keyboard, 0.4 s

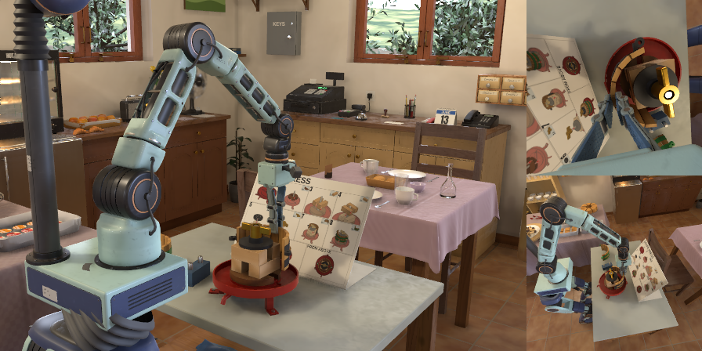R 41 498 1505, 0 100 0, -60 0 -80, 9. Base. Camera 674, 0 23 97, 100 -1 0

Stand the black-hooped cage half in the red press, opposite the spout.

> f3 x9
